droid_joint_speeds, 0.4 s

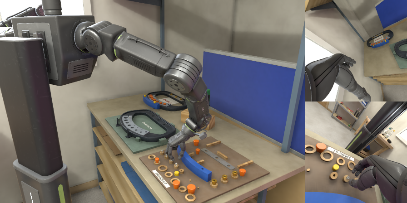R joints 14 74 -62 85 110 -66 -137, 239 -415 55, 0 0 -100, -61 80 0, 15, tips 12 26 104, 20 54 105, 6 53 106, -8 34 55, -18 33 50. L joints -66 79 94 128 87 -81 27, 383 400 489, 0 0 -100, -100 0 0, 81, tips 13 10 103, 18 -89 104, 3 -90 105, -11 -90 102, -24 -88 86. Torso joints 890. Base. Camera -530 -805 609, 79 52 -33, 54 -84 -2

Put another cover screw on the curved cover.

[-0.02, -0.10, 0.00, -0.14, -0.02, 0.01, -0.07, 0.81, 0.000, 0.000, 0.000, 0.000, 0.000, 0.000, 0.000, 0.000, 0.000, 0.000, 0.000, 0.000, 0.000, 0.000, 0.000, 0.00, 0.00, 0.00, 0.00, 0.00, 0.00, 0.00, 0.00, 0.000, 0.000, 0.000, 0.000, 0.000, 0.000, 0.000, 0.000, 0.000, 0.000, 0.000, 0.000, 0.000, 0.000, 0.000, 0.000, 0.000, 0.000, 0.000]
